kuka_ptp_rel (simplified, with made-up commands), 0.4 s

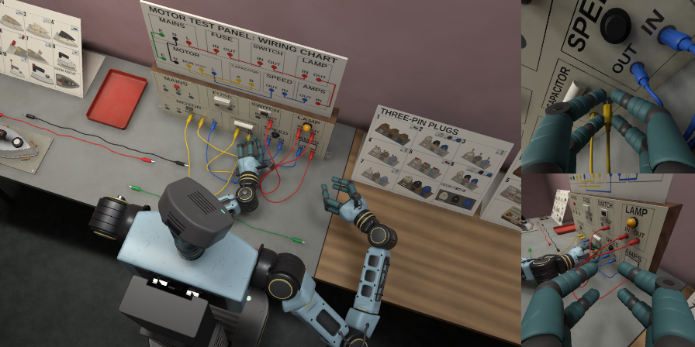R joints -39 48 44 126 121 -60 30, 400 -286 212, 55 78 -29, 82 -57 0, 22, tips 19 -19 131, 19 19 131, -19 20 131, -19 -19 131. L joints 9 -6 -50 86 -74 -67 110, 535 9 58, 95 26 -16, 0 -53 -85, 3, tips 19 10 131, 19 -9 131, -19 -11 131, -19 11 132. Torso joints 663. Base. Camera -224 -241 1682, 37 10 -92, 32 -95 2

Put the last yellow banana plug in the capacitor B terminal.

R: PTP_REL {A1 0.05, A2 0.08, A3 -0.09, A4 -0.06, A5 -0.01, A6 0.05, A7 0.01}
R: GRIP(22.0)
L: PTP_REL {A1 1.39, A2 -0.61, A3 0.73, A4 -1.90, A5 0.48, A6 0.75, A7 0.35}
L: SET_middle({middle_x 0.0, middle_y 1.0, middle_z -1.1})
L: SET_ring({ring_x 0.0, ring_y -1.0, ring_z 0.0})
